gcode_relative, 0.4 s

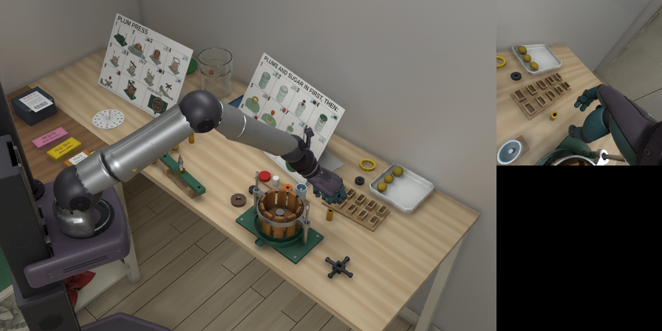R 744 -68 144, 10 14 -99, 74 -67 -2, 37, tips 15 21 125, 24 73 126, 6 73 126, -10 40 66, -21 39 60. Base. Camera 7 -1048 1391, 32 66 -68, 90 -43 1

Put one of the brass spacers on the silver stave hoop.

G91 G1 X23.1 Y14.1 Z-62.1 A-5.4 B3.5 C7.7 S33.5
M100 (thumb) 0.0 1.5 -1.0
M100 (index) 0.0 -0.4 -0.6
M100 (middle) 0.0 -1.5 -0.6
M100 (ring) 0.0 -1.0 -0.2
